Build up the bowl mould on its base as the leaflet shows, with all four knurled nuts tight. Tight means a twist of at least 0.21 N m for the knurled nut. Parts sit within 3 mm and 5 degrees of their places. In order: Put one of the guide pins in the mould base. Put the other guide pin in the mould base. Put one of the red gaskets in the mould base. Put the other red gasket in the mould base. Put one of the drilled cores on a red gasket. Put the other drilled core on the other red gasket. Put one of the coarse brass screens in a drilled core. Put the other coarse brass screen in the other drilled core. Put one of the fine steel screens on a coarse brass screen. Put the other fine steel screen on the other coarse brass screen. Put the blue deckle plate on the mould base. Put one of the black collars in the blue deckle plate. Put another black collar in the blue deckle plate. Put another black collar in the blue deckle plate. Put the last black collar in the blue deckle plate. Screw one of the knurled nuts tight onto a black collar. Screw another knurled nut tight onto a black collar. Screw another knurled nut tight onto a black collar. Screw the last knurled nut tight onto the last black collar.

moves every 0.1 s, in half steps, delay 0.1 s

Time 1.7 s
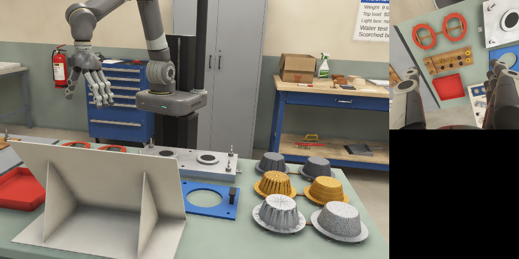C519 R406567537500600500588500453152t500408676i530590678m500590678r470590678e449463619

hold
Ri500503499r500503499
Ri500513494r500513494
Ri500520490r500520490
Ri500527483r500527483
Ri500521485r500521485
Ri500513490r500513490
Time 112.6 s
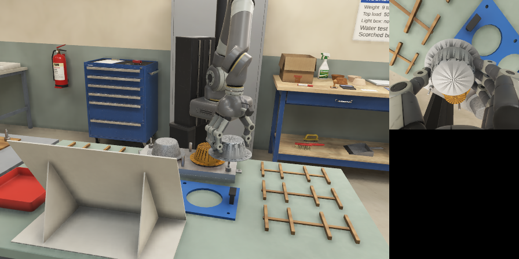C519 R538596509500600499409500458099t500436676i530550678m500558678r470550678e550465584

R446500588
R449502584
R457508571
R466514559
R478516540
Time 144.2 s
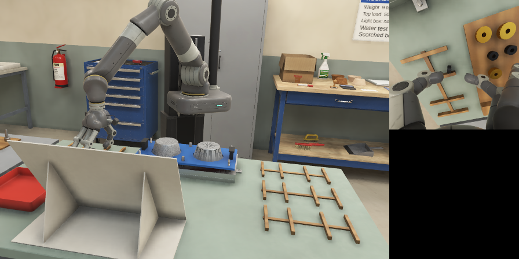C519 R411625550500600500450500413044t500465658i530625657m500532660r470624657e473486584

R500526500
R500520500
R500514500
R501508497
R500504496
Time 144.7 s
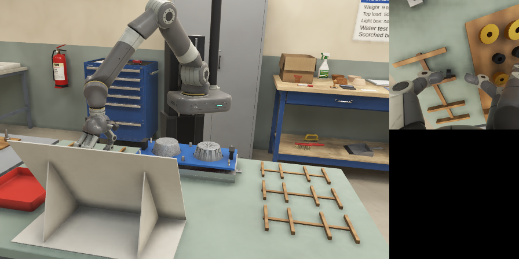C519 R411631550500600500450500413044t500465658i530625657m500532660r470624657e471489582

R497500492
R496498490
R496498490
R496500490
R495500489
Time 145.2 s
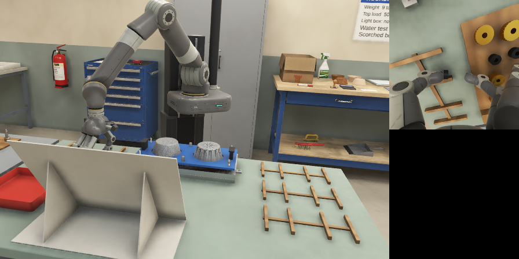C519 R410631548500600500450500413044t500465658i530625657m500532660r470624657e470490581

R495500489
R495500489
R496500490
R499494494
R501486497
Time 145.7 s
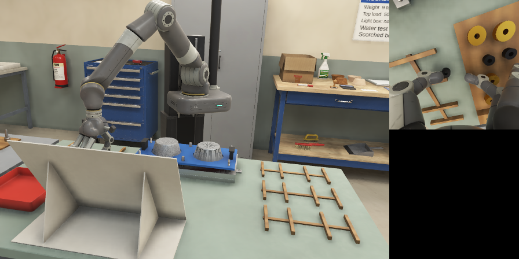C519 R409631545500600500450500413044t500465658i530625657m500532660r470624657e470492580

R500470500
R500462500
R500474500
hold
R500500500
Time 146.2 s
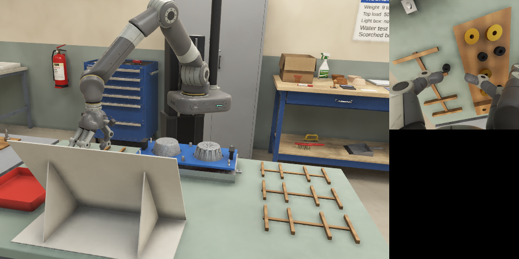C519 R409624545500600499450499413044t500465658i530625657m500532660r470625657e472488582

hold
R501498502t500506500m500496500
R506498510498502501500t500507500m500495500
R512498519497502502500m500495500
R513506520495502503500t500500499m500498499
R509518518497502502500t500502499i500497503m500496498r500495504
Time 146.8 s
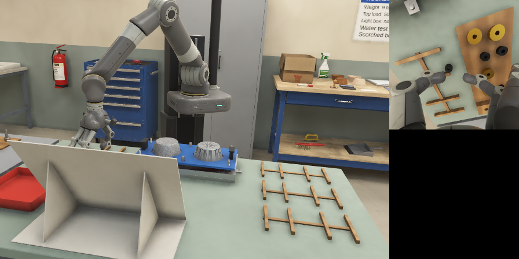C519 R410624546499600499449499414035t500470658i530625657m500529660r470625657e473486584

R505530508498502501500t500498500i500499500m500499500r500500501
R501536502t500501499i500499501m500496499r500498502
R500530500t500499500i500502498m500500501r500502498
R500518500t500503499i500498502m500497499r500498502
Rt500501501i500500499m500501501r500502498
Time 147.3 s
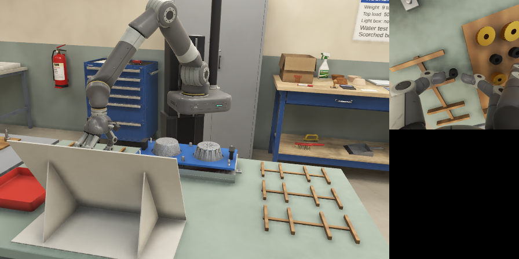C519 R412631549498600497448496415031t500471657i530624658m500525659r470623659e471488583

Ri500503497
hold
hold
R500502500t500505500i500504497m500495500
hold
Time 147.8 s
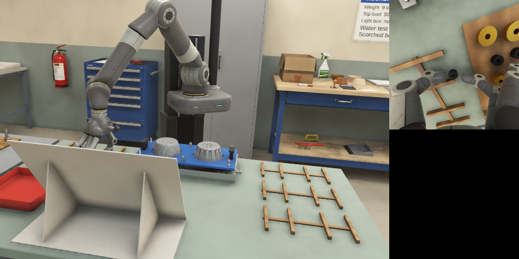C519 R412632549498600496448496415030t500472658i530622660m500525660r470624657e471489583

R500502500t500505500m500495500
Rt500504500m500495500
Rm500495500
Rt500503500m500495500
Rt500504499m500495500
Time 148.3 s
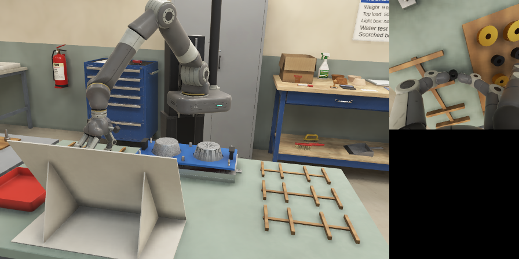C519 R412633549498600496448496415015t500478658i530625657m500517660r470624657e470489582

Rt500501499m500499500
Ri500499501m500497498r500499501
Rt500503498i500493506m500494497r500495505
Rm500494497r500493506
Rt500504498i500492506m500493497r500493506
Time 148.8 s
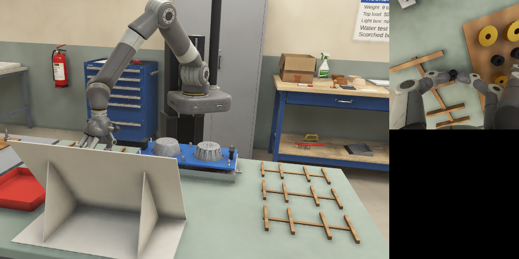C519 R412632549498600496448496415014t500479658i530621660m500516660r470622659e470489582

R500498500i500492506r500492506
R500488500i500492506r500492506
R501472502i500492505r500492506
R501446502i500492505r500492505
R503426501i500492505r500492505
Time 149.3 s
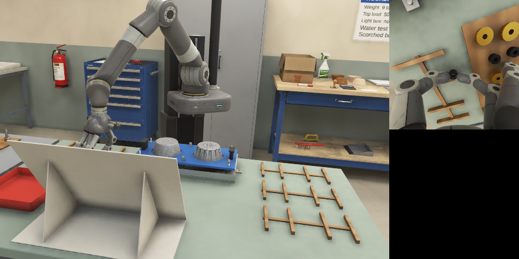C519 R412628549498600496448496415014t500479658i530608669m500516660r470610669e472487584

R513416499500496500500i500492505
R528414499502492499500i500492504r500494503
R554420499502486499500
R577432499502482499500
R594450500502478499500i500497501m500493496r500496502
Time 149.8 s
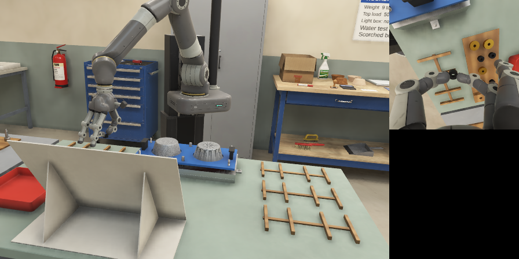C519 R418608549498600496454495412014t500479658i530598675m500516660r470601674e483475594

R603470499502474499500
R608486499502472499500
R609496498502472499500
R610500499502472499500r500498501
R609502498502472499500
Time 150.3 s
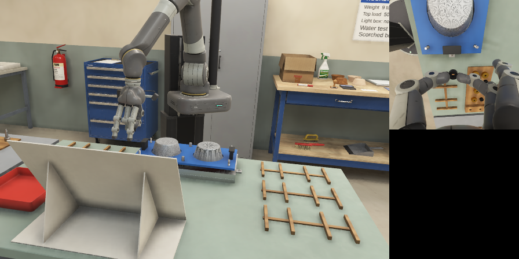C519 R449600549499600496479496402014t500479658i530595676m500515660r470597676e496466608

R609500498502474499500
R608500499502474499500
R608500499502474499500
R609500501501474497500
R609500501501472497500
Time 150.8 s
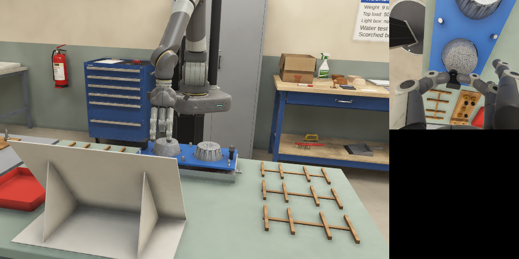C519 R476600548499600497501497400014t500479658i530595676m500515660r470596676e504462616

R608500499500472500500
R609500498500474500500
R608500499501474497500
R608500499501474497500
R608500499502474499500
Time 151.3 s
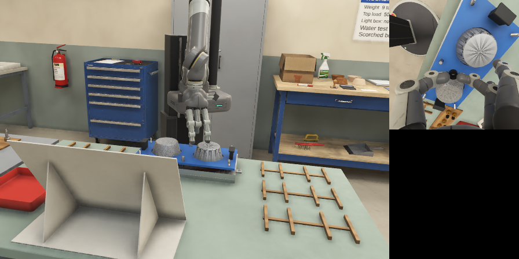C519 R507600548500600497527497404014t500479658i530595676m500515660r470596676e509461620

R608500499500472500500
R605500498499472498500
R596508499501476497500
R583518500501480497500
R560530498501486497500
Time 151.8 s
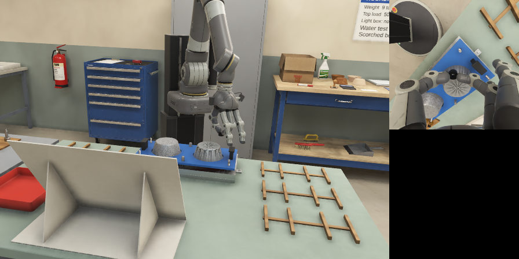C519 R535601548500600497551497414014t500479658i530595676m500515660r470596676e515463617

R538538500499492498500
R517534501499496498500
R504522500
hold
R498502501500500500500
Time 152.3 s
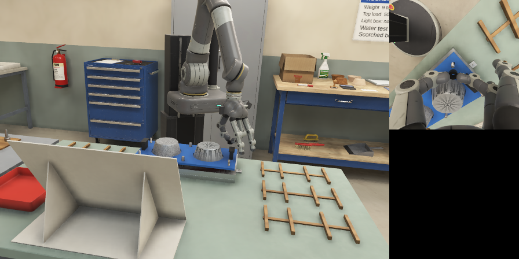C519 R545609548501600498557497418014t500479658i530595676m500515660r470596676e520466610

hold
hold
R508504505
R514508510
R513510509
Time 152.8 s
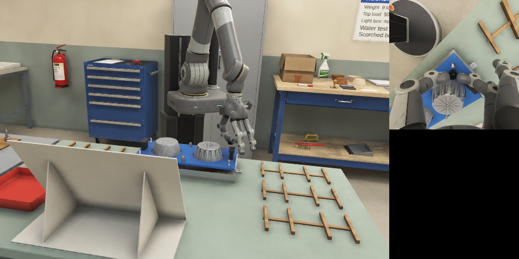C519 R546610548501600498557497418014t500479658i530595676m500515660r470596676e521466609

R505510504
R501508502
R501508502
R500512500
R500516500
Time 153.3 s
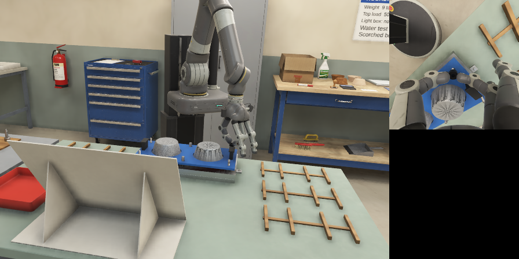C519 R547613549501600498557497418014t500479658i530595676m500515660r470596676e522466608

R500516500
R500516500
R500514500
R498510501
R498506501
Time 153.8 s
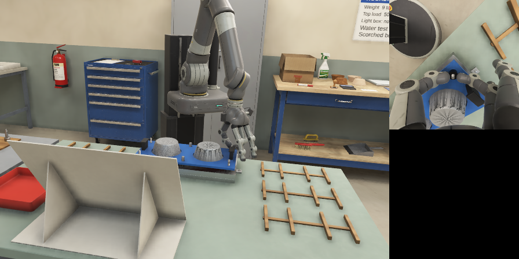C519 R547617549501600498557497418014t500479658i530595676m500515660r470596676e523468605

R500504500
hold
hold
hold
Rt500502499m500496498
R500496500t500500499m500499500
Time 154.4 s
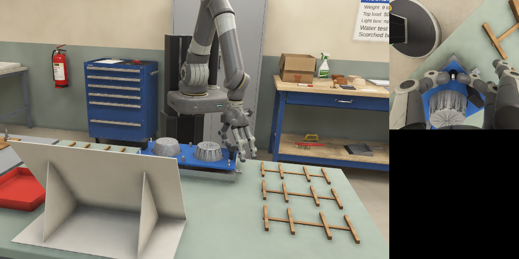C519 R547618549501600498557497418014t500479658i530595676m500515660r470596676e524468604

R500484500t500498500m500502500
R500474500t500497500m500503500
R500464500t500495500i500504498m500507500r500504498
R496456498t500494500i500515492m500509500r500516491
R481452496502498499500t500496500i500520488r500517490
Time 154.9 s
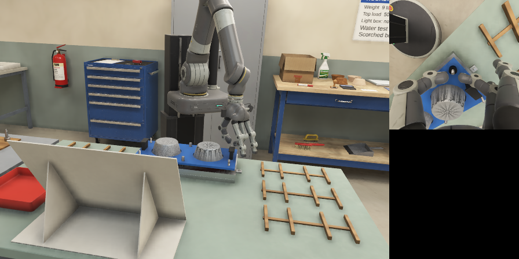C519 R547611549501600497557497418022t500475658i530597675m500520660r470598675e522466608

R464454492502496499500i500519488r500516489
R437468485500494500500i500515489r500514490
R414482479501490502500i500510493r500511491
R401494474501490502500r500507494
R396498473501490502500i500503498r500503497
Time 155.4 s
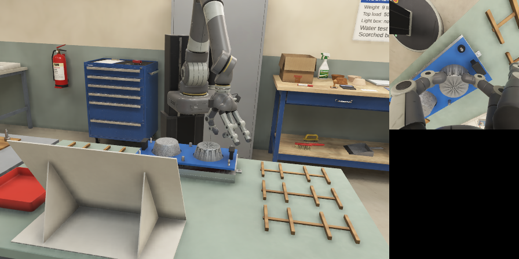C519 R531602545502600498562497422031t500472658i530623659m500526660r470621660e515463615

R394500474501488502500
R396500473500488500500r500505496
R396500473500490500500
R394500474501490502500r500503497
R396500473499490503500i500502498
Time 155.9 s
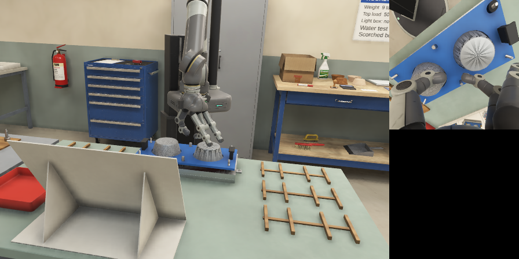C519 R502602538503600498570497429031t500472658i530623658m500526660r470624657e508464611

R394502474499490503500
R394500474501488502500
R396500473501488502500
R396500473498490501500
R397500475498490501500
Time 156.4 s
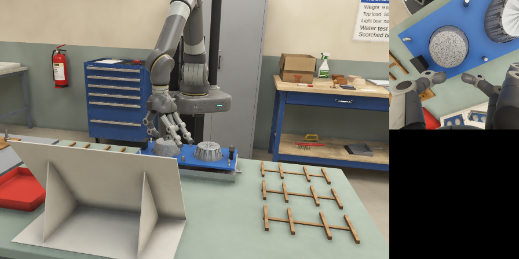C519 R473602531502600499578498437031t500472658i530623659m500526660r470625657e499468602

R395500476499490503500
R396506473499490503500
R399518474500488500500
R400532475500488500500
R400540475499490503500
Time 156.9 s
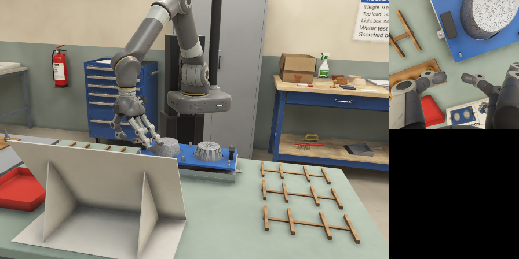C519 R445605524502600500584498446031t500472658i530623659m500526660r470625657e486475592

R402544476499490503500
R405544477498490501500
R407546476498490501500e446558463
R415546477497492502500
R432544481497494502500
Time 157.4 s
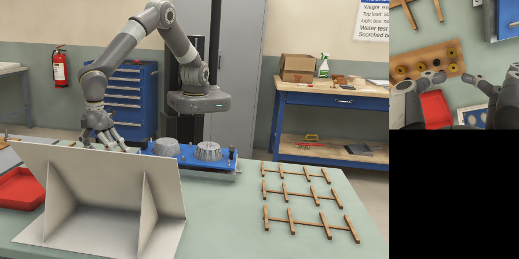C519 R418617517502600500589498455031t500472658i530623659m500526660r470625657e470491581

R452532487498496501500
R471520492499496503500
R488508496
hold
hold
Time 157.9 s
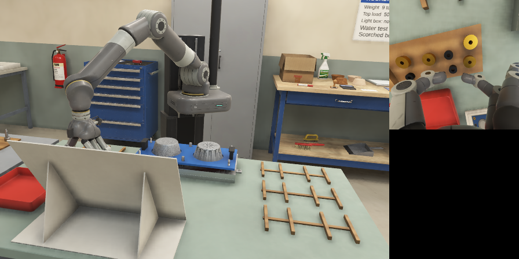C519 R408624515501600500591499458031t500472658i530623659m500526660r470625657e462500577

R502500499
hold
hold
R500512500
R500524500499500498500
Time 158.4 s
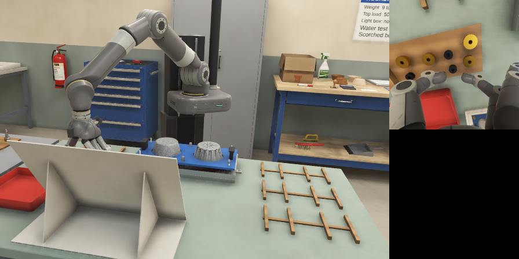C519 R408624515501600500591499458031t500472658i530623659m500526660r470625657e462500577

R500528500
R500522500
R500514500
R500510500
hold
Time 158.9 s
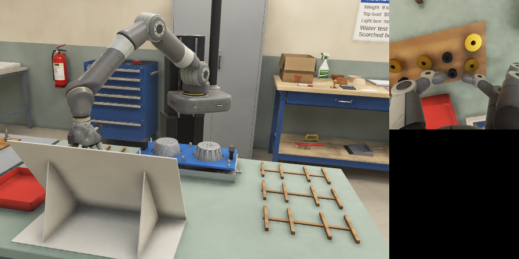C519 R408630515501600499591498458031t500472658i530623659m500526660r470625657e461503575

hold
hold
Rt500505500i500502498m500495500
R500502500
Rt500505500m500495500
Rm500494500
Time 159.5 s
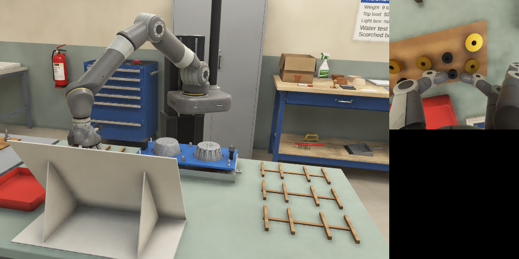C519 R408631515501600499591498458024t500475658i530622659m500522660r470625657e460503575

Rt500503500m500495500
Rt500503500m500494500
Rt500504500m500494500
Rt500500499m500499499
Rt500501498i500502498m500496497r500498502
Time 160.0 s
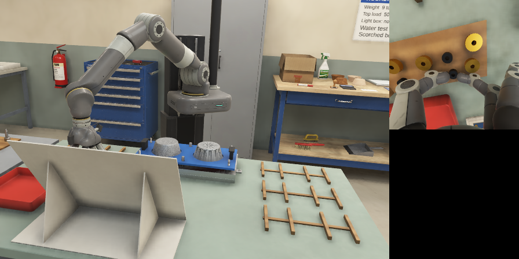C519 R408631515501600499591498458014t500478659i530622660m500516661r470625657e460503575

Rt500502497i500498502m500495496r500493506
Rt500503498i500495504r500493506
Rt500504498i500493506m500494497r500492506
R501498502i500493506m500494498r500492506
R501488502i500494504r500492506
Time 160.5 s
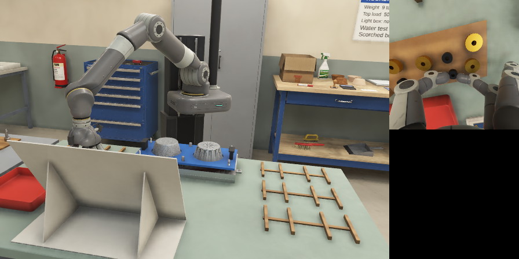C519 R408631515501600499591498458014t500478658i530615666m500515660r470616664e460503575

R503474501i500495503r500492505
R512460500r500492505
R526452500i500501499m500494497r500492505
R554450499501498502500r500492505
R579450498501496502500r500493504
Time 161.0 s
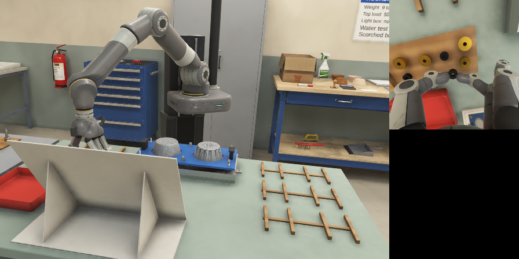C519 R412621515501600499591499458014t500478658i530603673m500515660r470604672e463498578

R597452496502496499500
R602454498502496499500
R602456498502496499500
R604458496502496499500
R607470497502496499500
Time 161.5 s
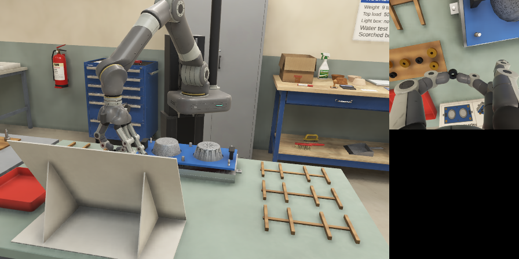C519 R439609514501600499592499461014t500478658i530602674m500515660r470599675e479484583

R609482498502496499500
R609494498502496499500
R611498497499496498500
R611500497501496497500
R609500498502496499500
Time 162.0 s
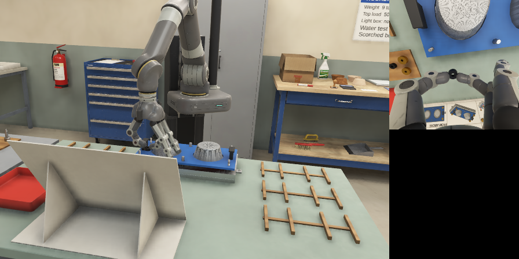C519 R470605513501600499594499465014t500478658i530602674m500515660r470598675e493477588

R611500497500496500500
R611500497500496500500
R611500497502494499500
R609500498e546498502
R609500498499496498500
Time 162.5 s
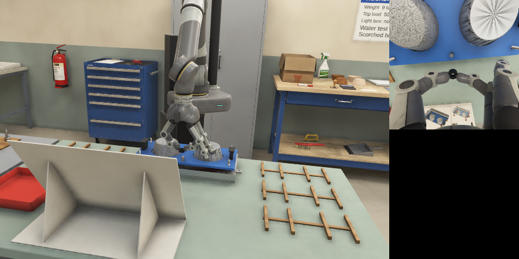C519 R500606512501600500595499469014t500478658i530602674m500515660r470598675e504475589

R611498497499494498500
R611498497
R606502495500496500500
R593510498500496500500
R577518499
